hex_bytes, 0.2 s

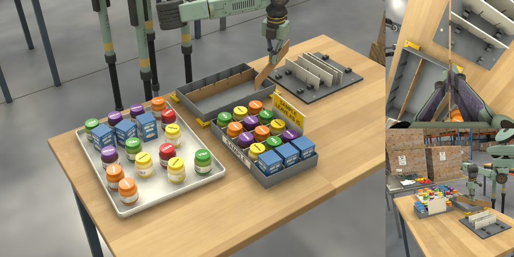R 261 875 1472, 1 100 0, 86 -1 -51, 2. Base. Camera 1009, -3 63 78, 100 4 0

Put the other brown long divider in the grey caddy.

5F96BD8108057F7A33FFF800800800
